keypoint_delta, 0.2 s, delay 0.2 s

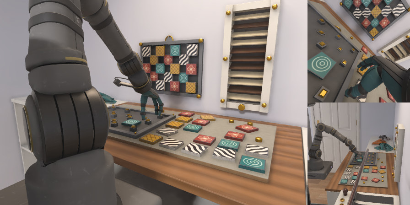R -12 199 719, 0 100 1, 65 -1 76, 65, tips 12 1 105, 18 78 105, 3 78 105. Base. Camera 270, 0 21 98, 100 1 0

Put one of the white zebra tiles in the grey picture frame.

R556515467490500503509500497t500500500i500500500m500501500 B500500500
